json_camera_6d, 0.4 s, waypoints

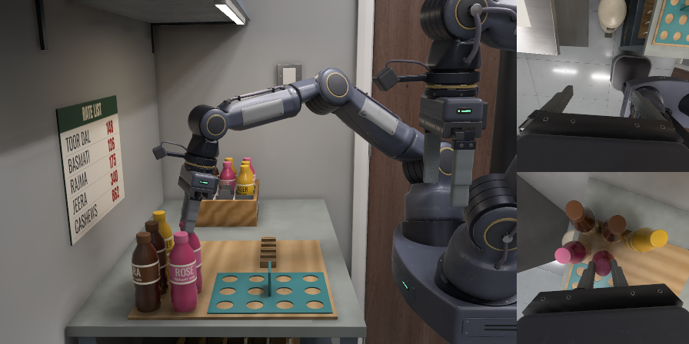R -152 113 1054, -22 97 13, -36 -20 91, 28. L 253 17 676, 2 97 23, 5 -23 97, 110. Base. Camera 510, -2 -97 -23
{"right": {"position": [-0.152, 0.113, 1.054], "rotation": [-0.907, -0.152, -0.393, -0.361, -0.199, 0.911], "gripper": 0.028}, "left": {"position": [0.253, 0.017, 0.676], "rotation": [-0.999, 0.009, 0.051, 0.047, -0.228, 0.973], "gripper": 0.110}, "base": [0.000, 0.000, 0.000]}

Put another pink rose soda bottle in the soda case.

{"right": {"position": [-0.148, 0.081, 1.057], "rotation": [-0.909, -0.157, -0.387, -0.353, -0.207, 0.913], "gripper": 0.018}, "left": {"position": [0.253, 0.017, 0.676], "rotation": [-0.999, 0.008, 0.051, 0.047, -0.227, 0.973], "gripper": 0.110}, "base": [0.000, 0.000, 0.000]}
